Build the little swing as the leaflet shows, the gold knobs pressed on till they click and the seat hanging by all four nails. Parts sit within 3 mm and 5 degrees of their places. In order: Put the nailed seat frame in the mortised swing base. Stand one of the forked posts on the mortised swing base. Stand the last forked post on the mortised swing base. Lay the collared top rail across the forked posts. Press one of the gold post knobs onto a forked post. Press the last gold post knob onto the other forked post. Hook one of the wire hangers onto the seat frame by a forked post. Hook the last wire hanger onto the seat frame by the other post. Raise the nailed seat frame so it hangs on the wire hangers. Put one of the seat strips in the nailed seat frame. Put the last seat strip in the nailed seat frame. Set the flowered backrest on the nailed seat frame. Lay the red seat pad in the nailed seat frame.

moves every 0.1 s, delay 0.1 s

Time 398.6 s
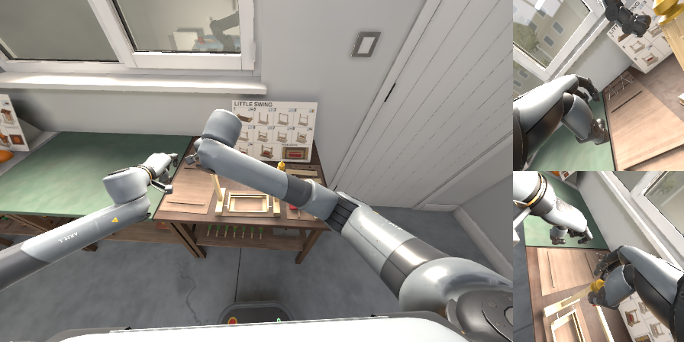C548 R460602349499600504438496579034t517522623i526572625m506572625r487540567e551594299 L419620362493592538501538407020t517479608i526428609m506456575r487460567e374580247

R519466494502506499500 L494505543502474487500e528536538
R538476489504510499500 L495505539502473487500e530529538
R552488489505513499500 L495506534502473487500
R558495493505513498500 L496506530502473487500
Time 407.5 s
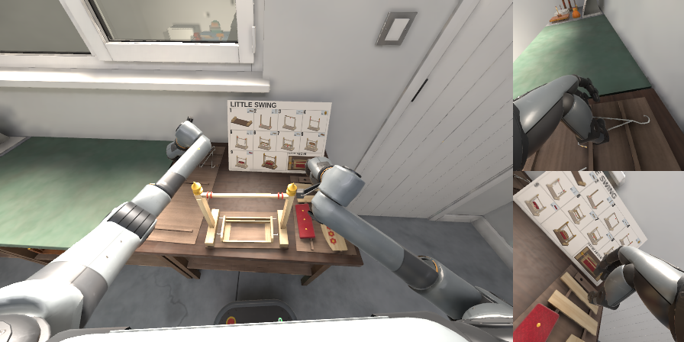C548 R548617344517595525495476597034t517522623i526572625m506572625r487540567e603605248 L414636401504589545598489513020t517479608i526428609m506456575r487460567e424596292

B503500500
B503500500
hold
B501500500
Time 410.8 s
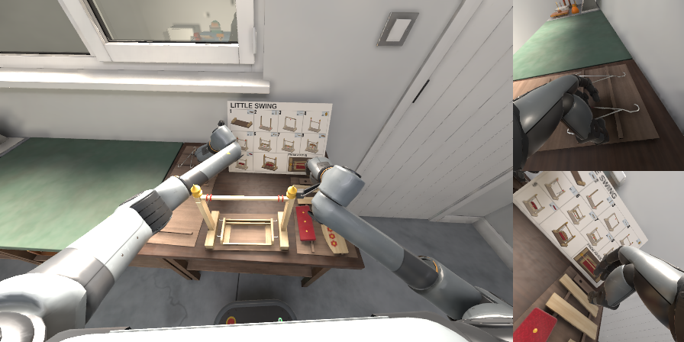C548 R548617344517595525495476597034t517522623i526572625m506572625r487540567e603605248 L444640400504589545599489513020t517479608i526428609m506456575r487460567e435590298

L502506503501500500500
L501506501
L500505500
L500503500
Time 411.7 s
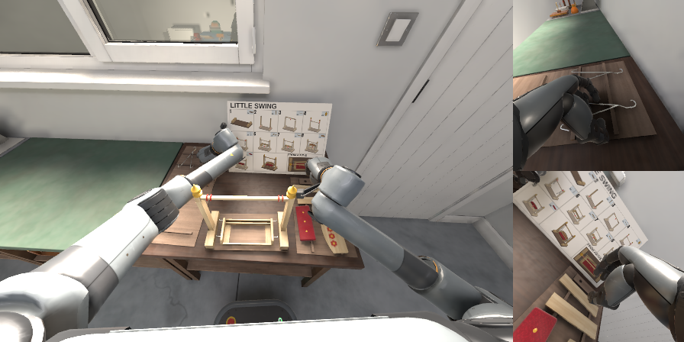C548 R548617344517595525495476597034t517522623i526572625m506572625r487540567e603605248 L445643402503589545599490513020t517479608i526428609m506456575r487460567e437590299

Lt500496500
L500502500i499505500
Lt500498500
Lt500498500i499505500
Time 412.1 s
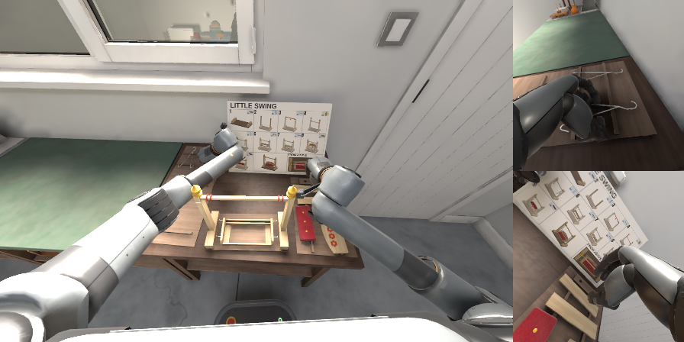C548 R548617344517595525495476597034t517522623i526572625m506572625r487540567e603605248 L445643402503589545599490513012t517474608i526435609m506456575r487460567e437590299

Lt500497500i499505500
Lt500497500i500505500
Lt500497500i500505500
Lt500497500i500505500
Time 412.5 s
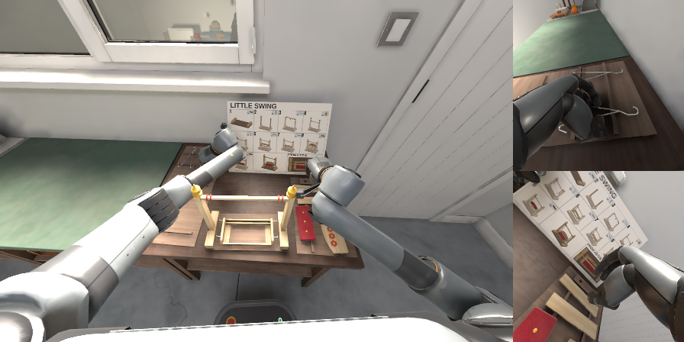C548 R548617344517595525495476597034t517522623i526572625m506572625r487540567e603605248 L445643402503589545599490513007t517472608i525440609m506456575r487460567e437590299

Lt500500499i500501499m500500499
Lt501498498i500502498m500500498r500500498
Lt501497498i500502498m500500497r500500497
L500499500t501496499i500504499m500500497
L500496500500500500500t500496499i499505498m500500497r500500497
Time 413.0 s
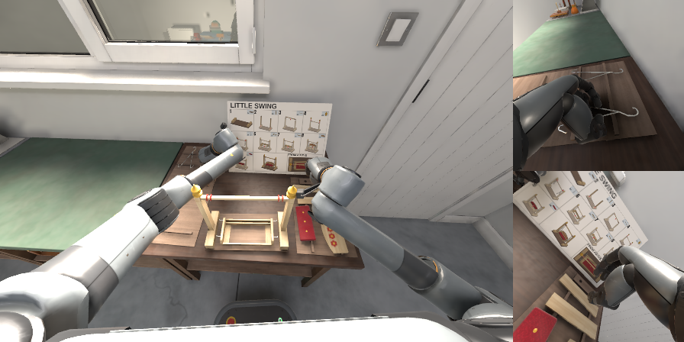C548 R548617344517595525495476597034t517522623i526572625m506572625r487540567e603605248 L445643402503589545599490513005t517471607i525441609m506456573r487460565e437590299

L499493500t500495498i499506497m500500497r500500497
L497491500t500496499i499504498m500500497r500500497
L494489500m500500497r500500497
L490488500i500503499m500500497r500499498
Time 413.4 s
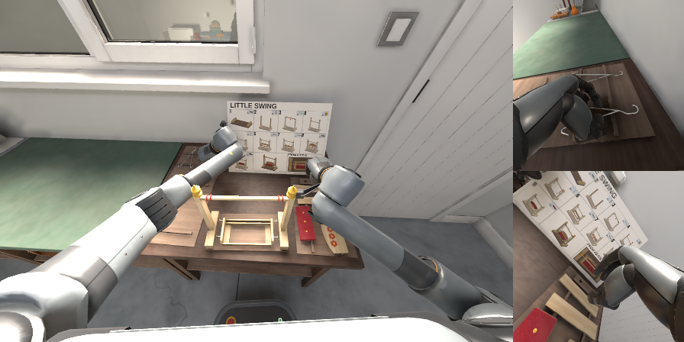C548 R548617344517595525495476597034t517522623i526572625m506572625r487540567e603605248 L444640402503589545599490513005t517470608i525443609m506456569r487460561e435590299

L483488500
L475488500r500499499
L467489500
L461491501e475496496
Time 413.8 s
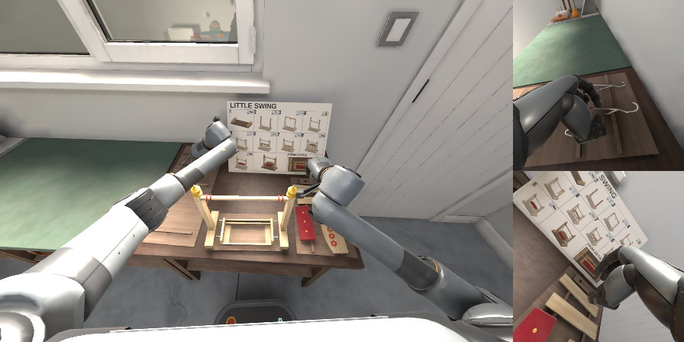C548 R548617344517595525495476597034t517522623i526572625m506572625r487540567e603605248 L435635402503589545599490513004t516470608i525443609m506456567r487459559e427590297

L459494501e475496496
L460497500e478497495
L466498500
L473497501
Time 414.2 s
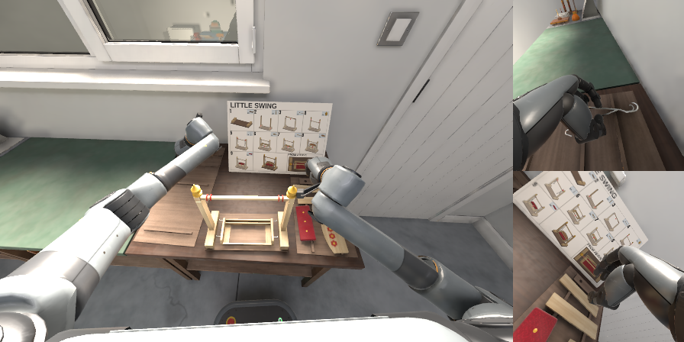C548 R548617344517595525495476597034t517522623i526572625m506572625r487540567e603605248 L418633402503589545599490513004t516470608i525443609m506456567r487459559e418588296

L485498500
hold
hold
hold
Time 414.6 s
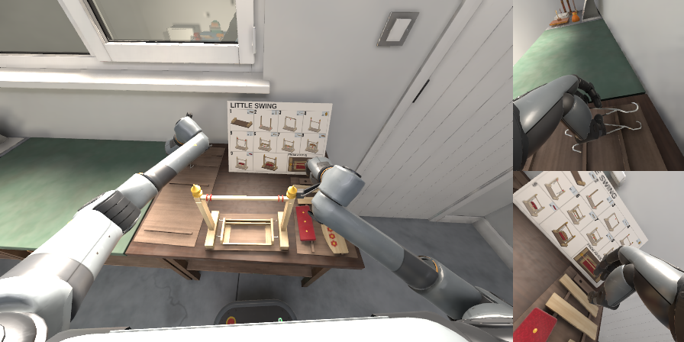C548 R548617344517595525495476597034t517522623i526572625m506572625r487540567e603605248 L413632402503589545599490513004t516470608i525443609m506456567r487459559e416588295

hold
L500500500 B499500500
B492500500
B479500500
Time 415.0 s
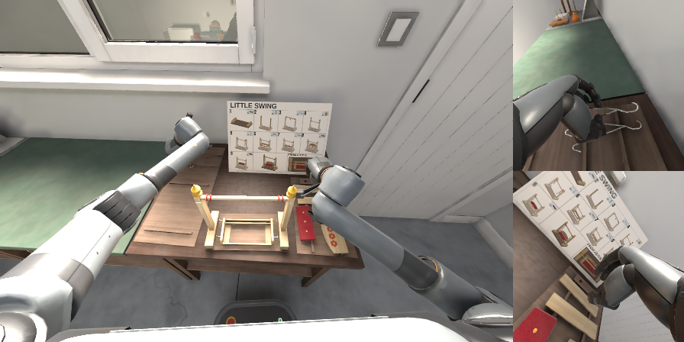C548 R548617344517595525495476597034t517522623i526572625m506572625r487540567e603605247 L413632402503589545599490513004t516470608i525443609m506456567r487459559e417588294

B465500500
B454500500
B445500501
B441500501
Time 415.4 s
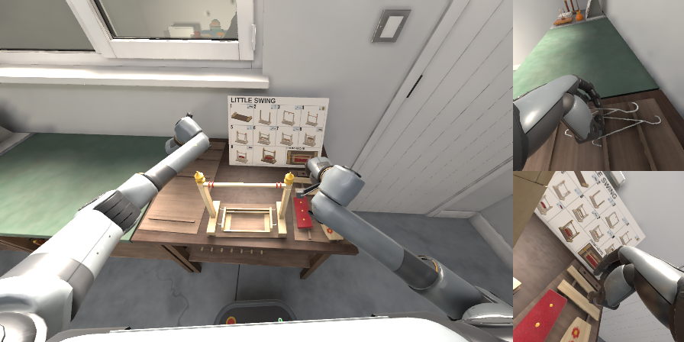C548 R548617344517595525495476597034t517522623i526572625m506572625r487540567e603605245 L413632402503589545599490513004t516470608i525443609m506456567r487459559e417588292

B442500501
B448500501
B456500500
B468500500
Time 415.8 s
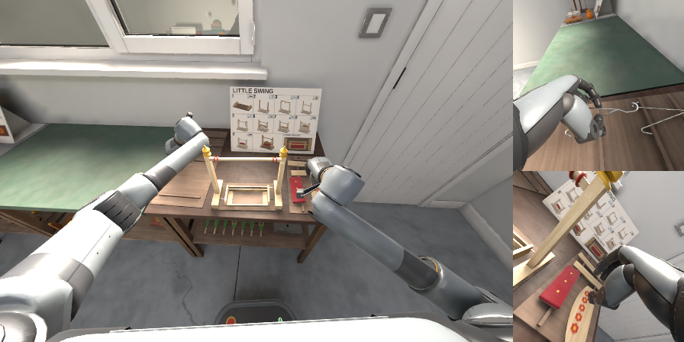C548 R548616344517595525495475597034t517522623i526572625m506572625r487540567e603605247 L413632403503589545599490513004t516470608i525443609m506456567r487459559e416588294

B483500500
hold
hold
hold
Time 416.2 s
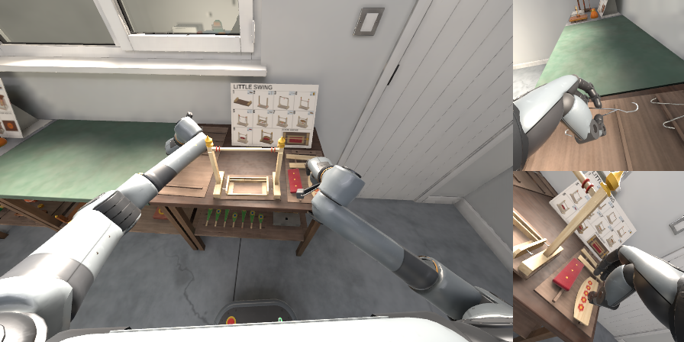C548 R548617344517595525495475597034t517522623i526572625m506572625r487540567e603605249 L413632403503589545599490513004t516470608i525443609m506456567r487459559e416588295

hold
hold
hold
hold
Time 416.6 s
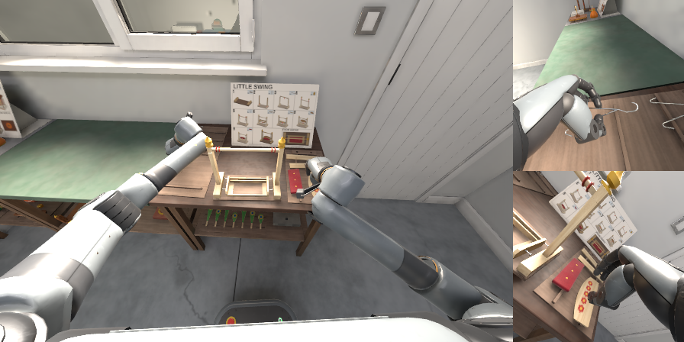C548 R548617344517595525495476597034t517522623i526572625m506572625r487540567e603605249 L413632403503589545599490513004t516470608i525443609m506456567r487459559e416588295

L498492494501504498500
L497482485502509495500t502497498
L496476475503514492500t502496498i500503498
L499474469505519489500i500504498
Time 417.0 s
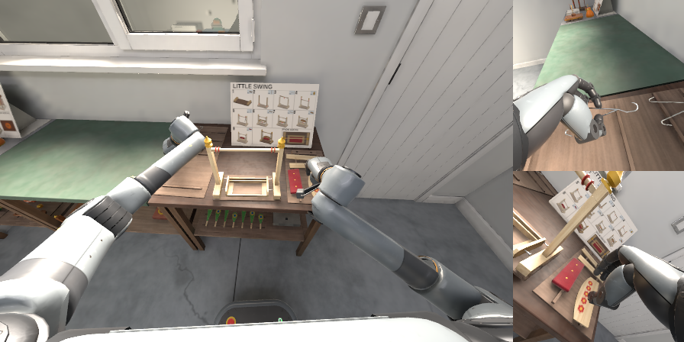C548 R548617344517595525495476597034t517522623i526572625m506572625r487540567e603605248 L412627398511588546599485504004t517470608i525443609m506456567r487459559e405591287

L502475466506523487500t502495498i500505497m500499498r500499499
L506478465507525485500t502494498r500499498e459502449
L511481464507526484500i499506497m500499498e465499449
L514482464508525484500e473499451
